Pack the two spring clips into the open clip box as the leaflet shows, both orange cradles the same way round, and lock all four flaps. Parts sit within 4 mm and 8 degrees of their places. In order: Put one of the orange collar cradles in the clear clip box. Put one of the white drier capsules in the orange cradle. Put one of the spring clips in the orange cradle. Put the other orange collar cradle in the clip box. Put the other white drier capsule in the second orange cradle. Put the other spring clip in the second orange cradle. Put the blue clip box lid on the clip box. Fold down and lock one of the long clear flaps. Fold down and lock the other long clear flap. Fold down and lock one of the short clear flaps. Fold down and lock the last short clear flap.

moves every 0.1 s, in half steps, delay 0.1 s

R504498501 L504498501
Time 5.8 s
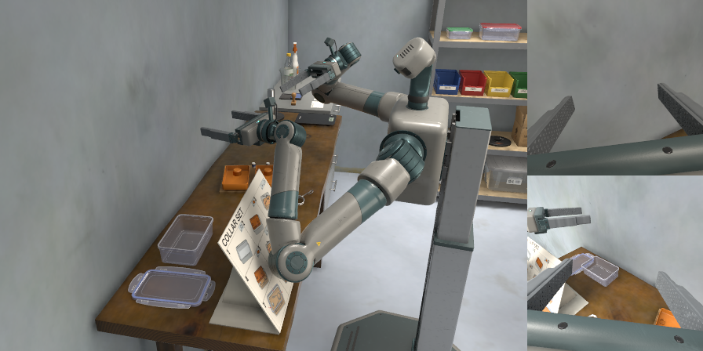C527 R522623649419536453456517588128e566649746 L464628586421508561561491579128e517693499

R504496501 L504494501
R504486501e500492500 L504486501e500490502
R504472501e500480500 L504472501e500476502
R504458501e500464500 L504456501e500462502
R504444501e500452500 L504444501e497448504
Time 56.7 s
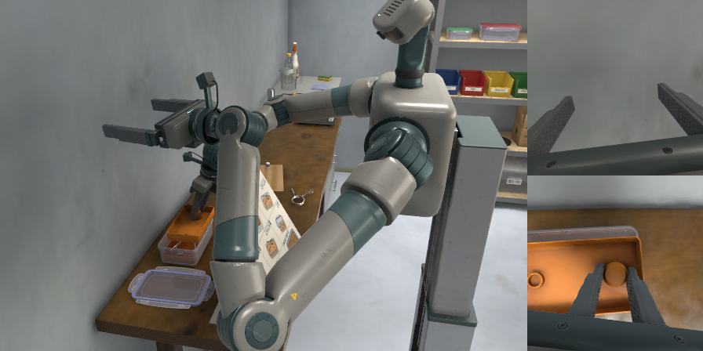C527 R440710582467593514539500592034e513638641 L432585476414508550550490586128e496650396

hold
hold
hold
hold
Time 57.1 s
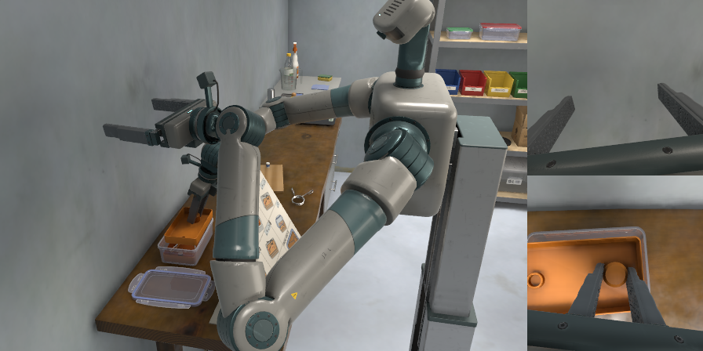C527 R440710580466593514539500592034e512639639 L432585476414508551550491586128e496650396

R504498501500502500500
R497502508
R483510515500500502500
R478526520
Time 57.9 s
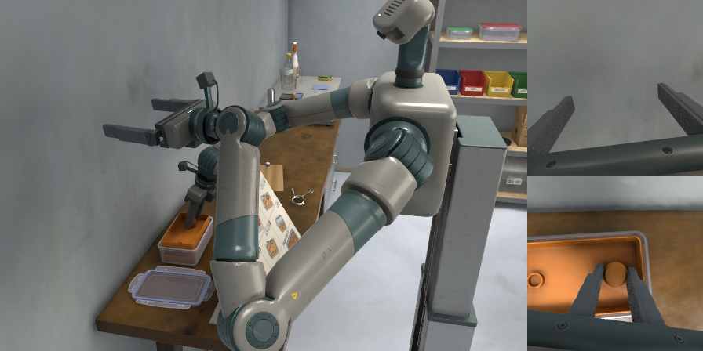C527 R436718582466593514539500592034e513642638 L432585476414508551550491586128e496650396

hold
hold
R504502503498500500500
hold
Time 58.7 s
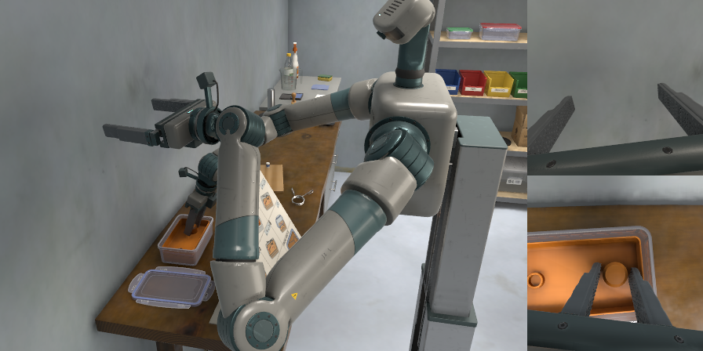C527 R436723583466593514539501592044e514645637 L432585476414508551550491586128e496650396

R504498503
R504494503
R504474503
R504452503
R504434509500502502500
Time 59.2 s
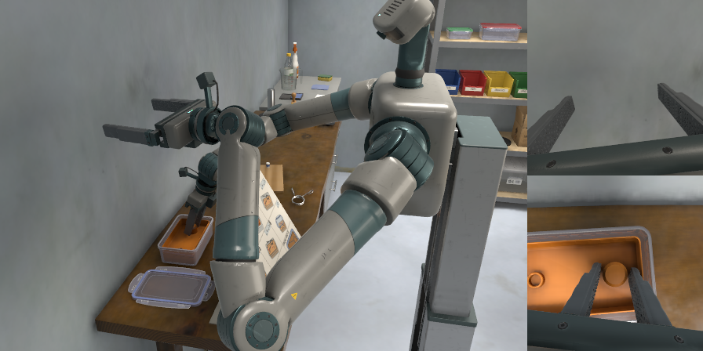C527 R436722583466593514539501592043e514645638 L432585476414508551550491586128e496650396

R510428520500506502485e498462520
R525436551500510500500e516458544
R542450583500512500500
R554466614500514500500
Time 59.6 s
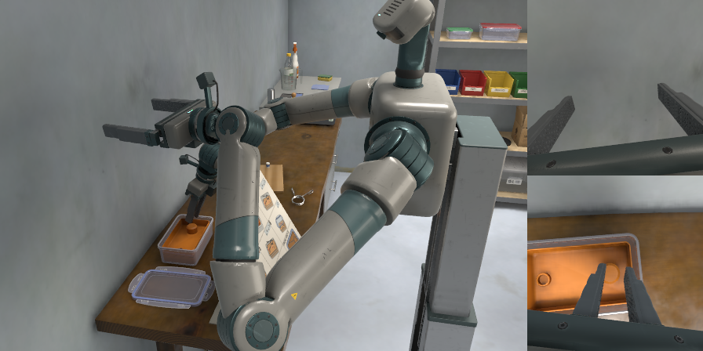C527 R437711586466593514541501591028e514639642 L432585476414508551550490586128e496650396

R562480627500516500500
R565488634500514500500
R566492636500514500500
R564496636500514500500e591480578
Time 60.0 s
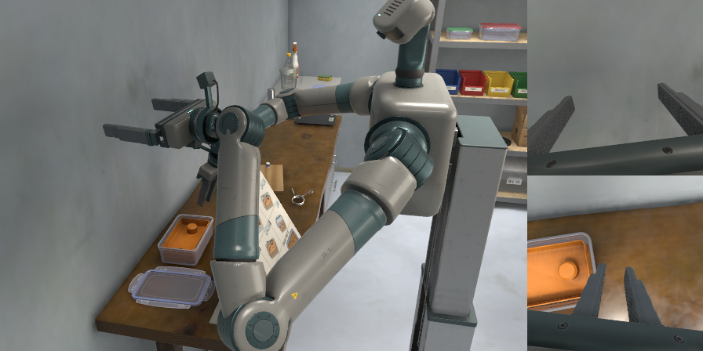C527 R448707608467593517549501587028e530635660 L432584476414508551550491586128e496650396

R564498636502514498500e592476572
R565500634502514498500e594476566
R567500634500514500500e597476561
R567502634500514500500
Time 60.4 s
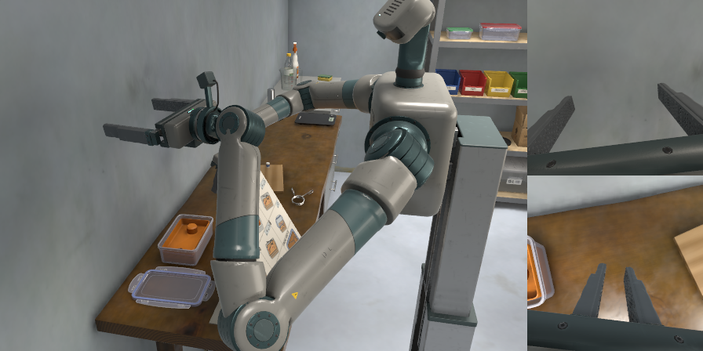C527 R457707627468593520555501583028e542632669 L432584476414508551550491586128e496650396

R566504636500512500500
R565506634500512500500
R565506634502512500500
R565506634502514500500
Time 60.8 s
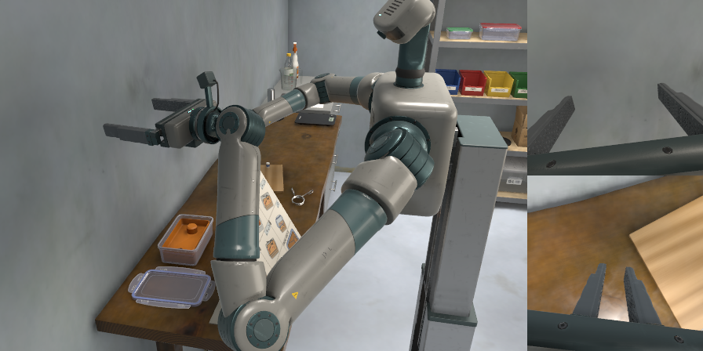C527 R467708649470593522561501579028e559628678 L432584476414508551550491586128e496650396

R565508634502514500500
R565510634500514500500e579472523
R565510634500512500500
R565512632500512500500
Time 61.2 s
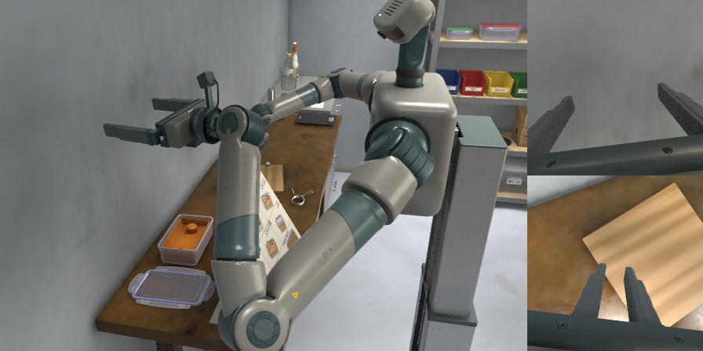C527 R478709672472593525567501574028e574625683 L432584476414508551550491586128e496650396

R565514632502514500500
R565516632502514500500
R565518632502514500500
R563524632502514500500
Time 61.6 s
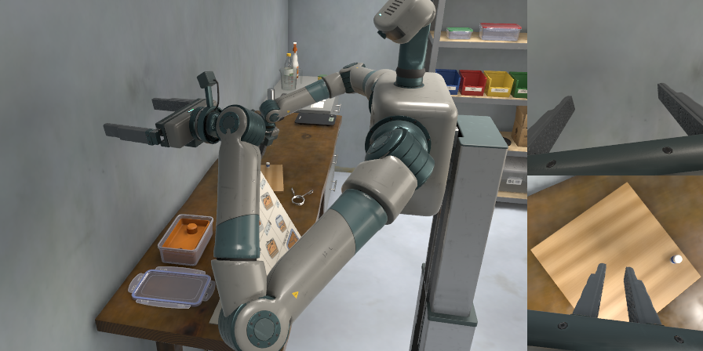C527 R488712693474593527572500569028e586621685 L432584477414508551550491586128e496650397

R560528625502516500500
R552532605502514500500
R540530579502512500500
R526520547
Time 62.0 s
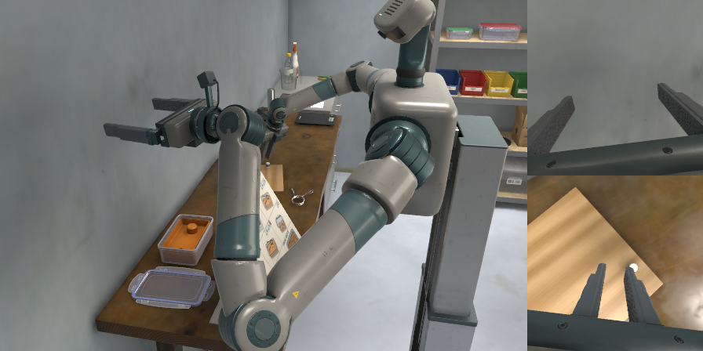C527 R498717714476593529578500563028e592620685 L432584477414508551550491586128e496650397

R514510523
hold
hold
hold
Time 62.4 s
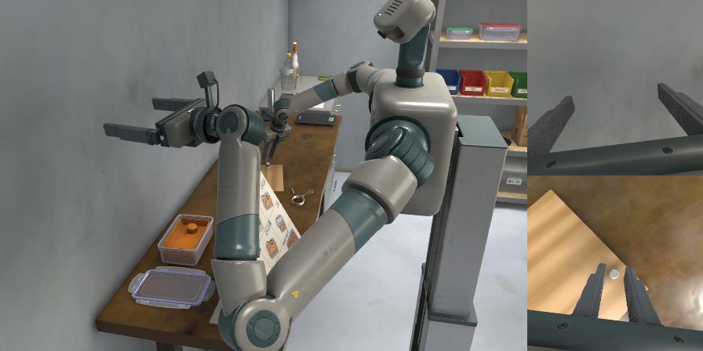C527 R501720720477592530580500560028e592621685 L432584477414508551550491586128e496650397

R501512496
R501526496
R501536496e478510498
R500534498e484510497
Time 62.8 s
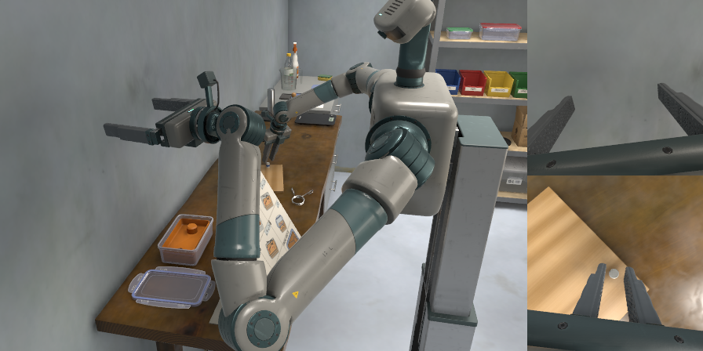C527 R501723720477592531580500560028e592622685 L432584477414508551550491586128e496650397

R500522498
hold
hold
hold
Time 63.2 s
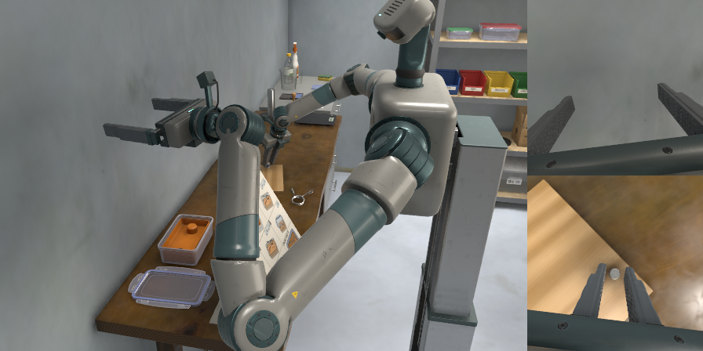C527 R501727720477592531580500560028e590623685 L432584477414508551550491586128e496650397

hold
hold
R501496496500500500472
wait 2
R502496498
hold
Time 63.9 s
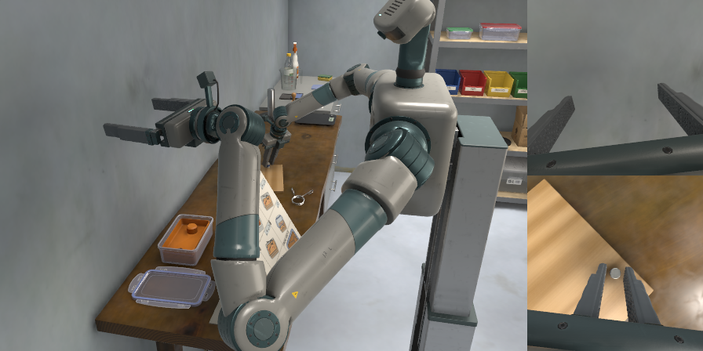C527 R501727720477592531580500560015e590623685 L432584477414508551550491586128e496650397

hold
R502488498
R500472498500498502500
R496458487500490502500
R487450469500478500500
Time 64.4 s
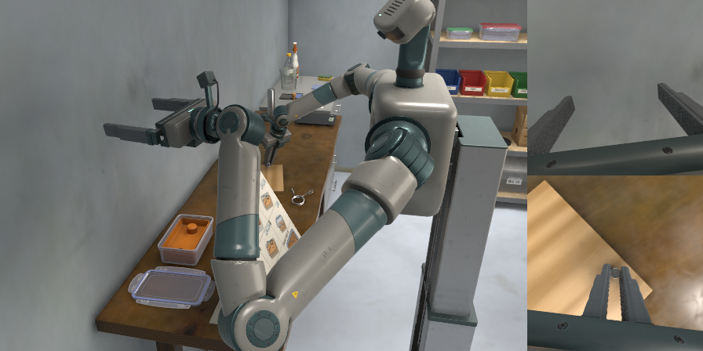C527 R501725720477592531580500561015e590622685 L432584477414508551550491586128e496650397

R476452441500464500500
R465454416500456500500
R455460392500452500500
R448464376500450500500
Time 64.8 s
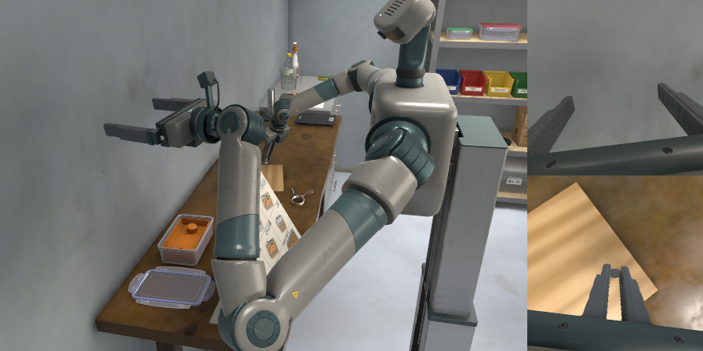C527 R498718713472592526569500573015e593619686 L432584477414508550550491586128e496650397

R444470365500450500500
R442476361498452500500e466506498
R443478359498452500500e456510496
R444480362498454500500e448510494
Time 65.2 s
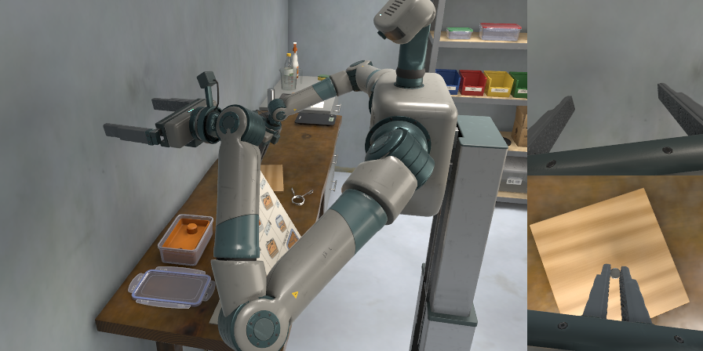C527 R487713689465592517543500590015e589620685 L432584477414508550550491586128e496650397

R445482360500454500500e442512493
R445484360500456500500
R443484357500456500500
R443486357498454500500
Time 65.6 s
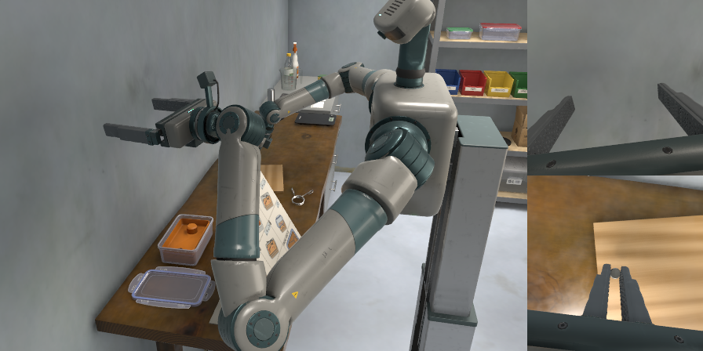C527 R479710670463592508521500598015e582621685 L432585477414508550550491586128e496650397

R445488360498454500500
R445488360498456502500
R445488360500456502500e410518471
R445488360500456502500e405516466
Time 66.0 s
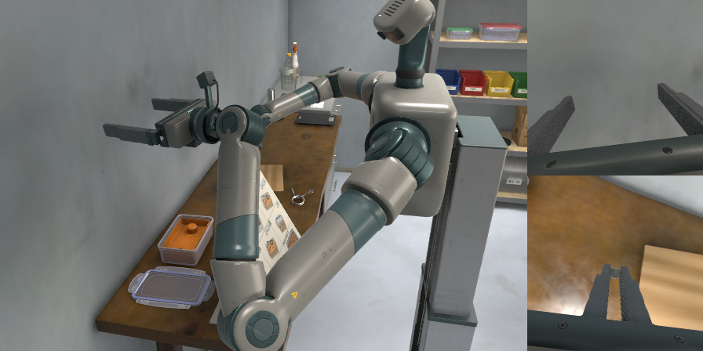C527 R469709647462593498495500600015e570625682 L432585477414508550550491586128e495650397

R445490360500456500500e399514461
R447492358500456500500
R447492360500456500500
R449492360500456500500
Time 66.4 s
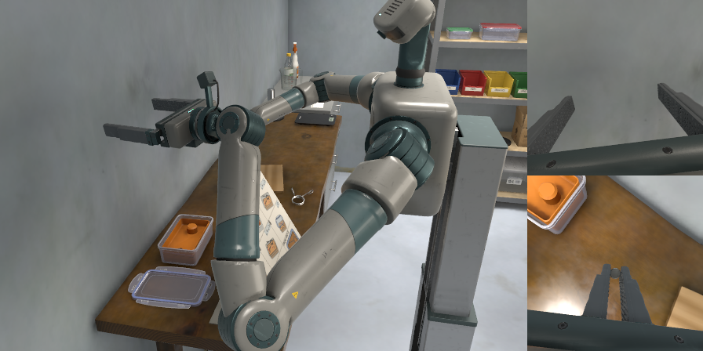C527 R459707624464592489471500596015e554628676 L432585476414508550550491586128e496650397

R449494360498456502500
R449494360500454502500e397510432
R449496360500454502500
R447496360500452502500
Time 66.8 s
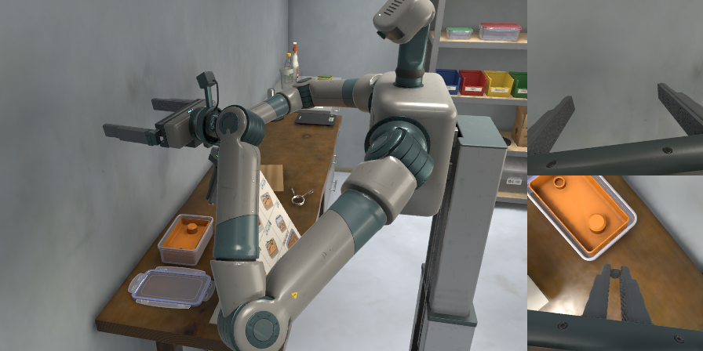C527 R450707601468592480448500585015e538631667 L432585476414508550550491586128e496650397

R448498362500452500500
R450500363500452500500
R453502369500452500500
R457506378500452502500
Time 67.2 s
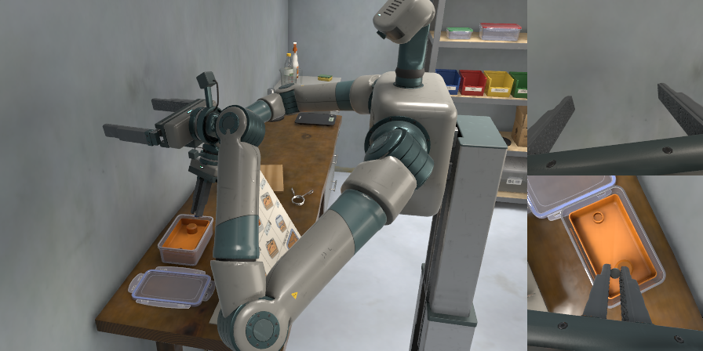C527 R441707578475592472426500568015e521632653 L432585476414508550550491586128e496650396

R464508398500456502500
R476510422498462502500
R487508451498474502500
R494504477
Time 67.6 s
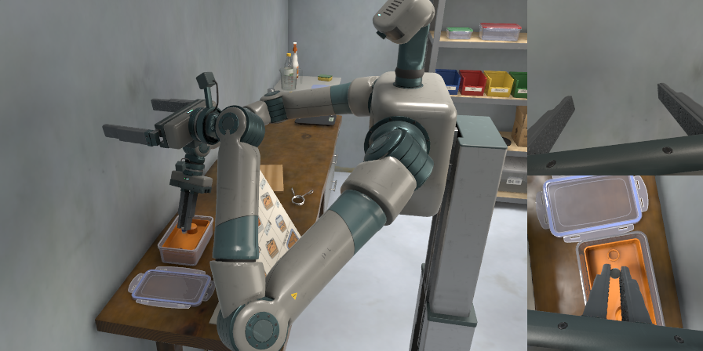C527 R434708560483592466411500546015e510634638 L432585476414508550550491586128e496650396

R499500492500494502500
hold
hold
hold
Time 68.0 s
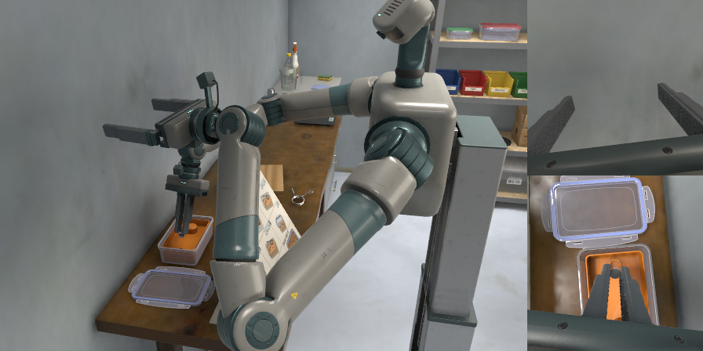C527 R433709557484592465409500541015e508635636 L432585476414508551550491586128e496650396

hold
hold
R503498505
R503498507
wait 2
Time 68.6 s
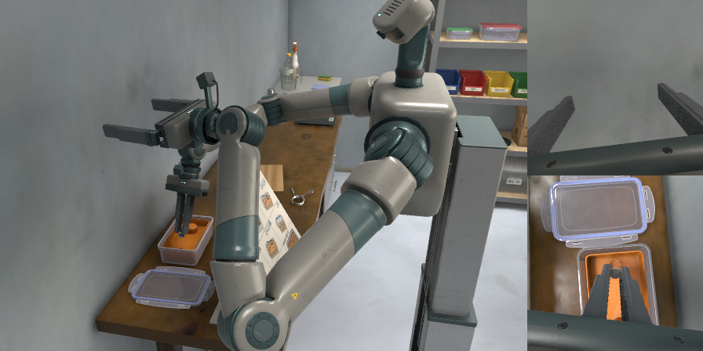C527 R433709557484592465409500541015e508635636 L432585476414508551550491586128e496650396

hold
hold
R498504487
R493512474
R493526472502500500500
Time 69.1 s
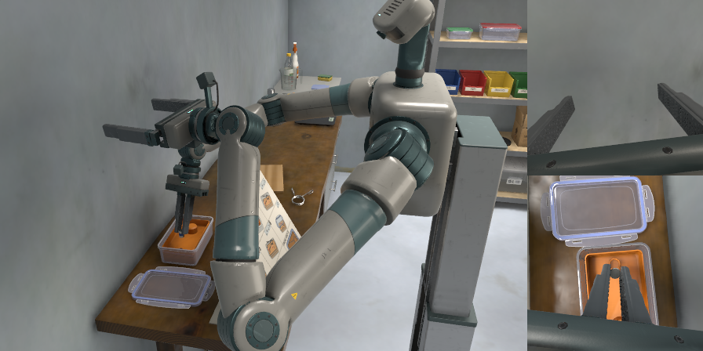C527 R433709557484592465409500541015e508635636 L432585476414508551550491586128e496650396

R493540480
R498546489
R502546498
R504538501
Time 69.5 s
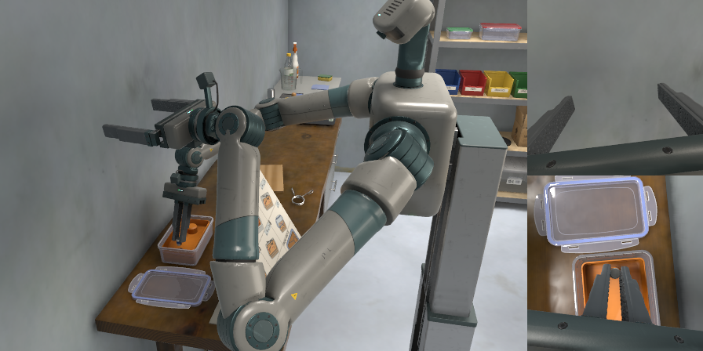C527 R431715553484593465409500541015e506638631 L432585476414508550550490586128e496650396

R504528503
hold
hold
hold
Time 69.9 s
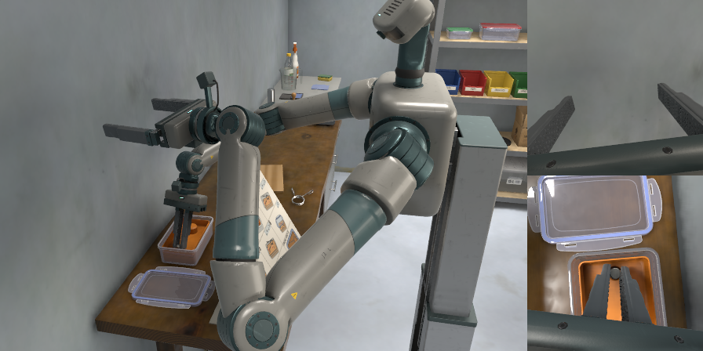C527 R431721553484592465409500541015e507641630 L432585476414508551550491586128e496650396

hold
hold
R502500502500500500510
R502500502500500500508
